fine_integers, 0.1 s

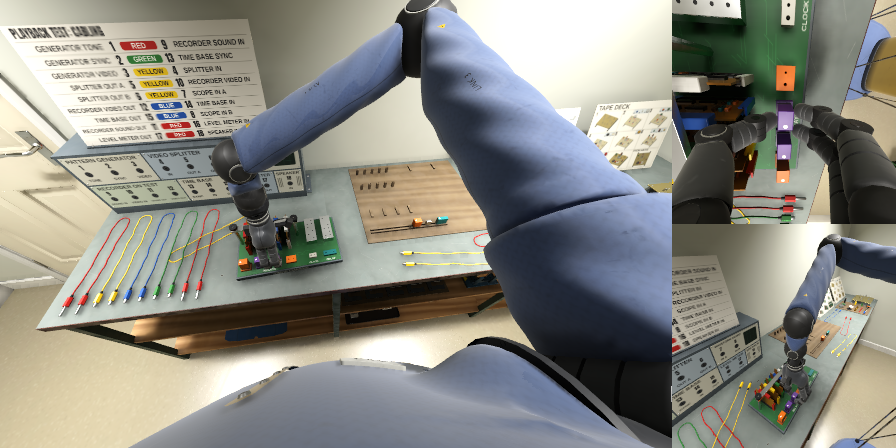R 525 147 70, -5 0 -100, -100 -5 5, 19, tips 0 -20 175, 15 22 177, -15 22 177. Base. Head -7 52. Camera 132 -11 711, 61 -7 -79, -12 -99 0
52467,14729,6964,22519,-21331,-579,1936,0,-1973,17465,1517,2205,17687,-1517,2222,17722,0,0,0,-1218,9034

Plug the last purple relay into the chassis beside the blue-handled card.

52376,14664,8366,22525,-21329,-563,1839,0,-1914,17443,1517,2169,17665,-1517,2191,17701,6,2,-1,-1219,9031
